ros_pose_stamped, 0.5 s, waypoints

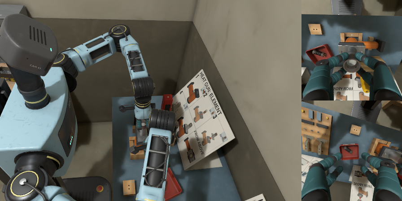R 407 -114 259, 1 0 -100, -27 96 0, 43, tips 19 -30 131, 19 30 131, -19 30 131, -19 -30 131. L 387 78 208, 7 0 -100, -1 100 0, 14, tips 19 15 130, 19 -15 130, -19 -15 130, -19 15 130. Base. Camera 291 -455 946, 14 66 -73, 99 -12 9
right_pose: {position: {x: 0.4066, y: -0.1136, z: 0.2594}, orientation: {x: -0.134, y: 0.991, z: 0.000, w: 0.005}}
right_gripper: {position: 0.0434}
right_thumb: {thumb_x: 0.0186, thumb_y: -0.0296, thumb_z: 0.1306}
right_index: {index_x: 0.0186, index_y: 0.0300, index_z: 0.1310}
right_middle: {middle_x: -0.0186, middle_y: 0.0296, middle_z: 0.1309}
right_ring: {ring_x: -0.0186, ring_y: -0.0297, ring_z: 0.1310}
left_pose: {position: {x: 0.3867, y: 0.0784, z: 0.2081}, orientation: {x: -0.007, y: 0.999, z: 0.001, w: 0.034}}
left_gripper: {position: 0.0142}
left_thumb: {thumb_x: 0.0187, thumb_y: 0.0154, thumb_z: 0.1302}
left_index: {index_x: 0.0186, index_y: -0.0150, index_z: 0.1298}
left_middle: {middle_x: -0.0186, middle_y: -0.0146, middle_z: 0.1300}
left_ring: {ring_x: -0.0186, ring_y: 0.0149, ring_z: 0.1303}
base: {forward: 0.0000, left: 0.0000, turn_left: 0.000}

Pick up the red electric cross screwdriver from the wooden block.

right_pose: {position: {x: 0.4065, y: -0.1136, z: 0.2595}, orientation: {x: -0.134, y: 0.991, z: 0.000, w: 0.005}}
right_gripper: {position: 0.0437}
right_thumb: {thumb_x: 0.0186, thumb_y: -0.0298, thumb_z: 0.1307}
right_index: {index_x: 0.0186, index_y: 0.0303, index_z: 0.1310}
right_middle: {middle_x: -0.0186, middle_y: 0.0292, middle_z: 0.1311}
right_ring: {ring_x: -0.0186, ring_y: -0.0293, ring_z: 0.1306}
left_pose: {position: {x: 0.3879, y: 0.0774, z: 0.2060}, orientation: {x: -0.007, y: 0.999, z: 0.001, w: 0.033}}
left_gripper: {position: 0.0000}
left_thumb: {thumb_x: 0.0184, thumb_y: 0.0061, thumb_z: 0.1268}
left_index: {index_x: 0.0191, index_y: -0.0004, index_z: 0.1238}
left_middle: {middle_x: -0.0186, middle_y: -0.0005, middle_z: 0.1240}
left_ring: {ring_x: -0.0176, ring_y: -0.0010, ring_z: 0.1233}
base: {forward: -0.0001, left: -0.0001, turn_left: 0.000}
